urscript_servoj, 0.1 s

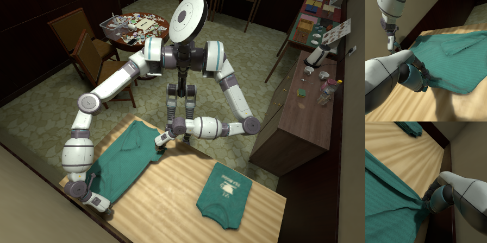R joints 100 42 -114 47 -34 47 97, 870 -424 859, 7 -5 -100, 48 88 -1, 0, tips 17 53 151, 28 69 154, 6 69 154. L joints 78 32 -82 124 47 -64 28, 490 -118 935, 0 1 -100, -45 89 1, 0, tips 22 -53 151, 32 -68 154, 7 -66 152. Torso joints 518. Base. Camera 1006 -14 2012, -56 2 -83, -3 100 5
servoj([1.7415, 0.7358, -1.9983, 0.8267, -0.5866, 0.8279, 1.6875]) # right
rq_move(255) # right
set_thumb([0.017, 0.053, 0.151]) # right
set_index([0.028, 0.069, 0.154]) # right
set_middle([0.006, 0.069, 0.154]) # right
servoj([1.3529, 0.5523, -1.4327, 2.1584, 0.8276, -1.1189, 0.4970]) # left
rq_move(255) # left
set_thumb([0.022, -0.053, 0.151]) # left
set_index([0.032, -0.068, 0.154]) # left
set_middle([0.007, -0.066, 0.152]) # left
set_torso([0.518])
set_base([0.000, 0.000, 0.0000])

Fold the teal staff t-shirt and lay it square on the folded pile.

servoj([1.7511, 0.7512, -1.9995, 0.8401, -0.5904, 0.8334, 1.6889]) # right
rq_move(254) # right
set_thumb([0.026, 0.086, 0.135]) # right
set_index([0.029, 0.045, 0.143]) # right
set_middle([0.007, 0.057, 0.148]) # right
servoj([1.3573, 0.5006, -1.4276, 2.1728, 0.8016, -1.1671, 0.5456]) # left
set_thumb([0.026, -0.084, 0.135]) # left
set_index([0.028, -0.044, 0.142]) # left
set_middle([0.007, -0.058, 0.148]) # left
set_base([0.000, 0.000, -0.0002])
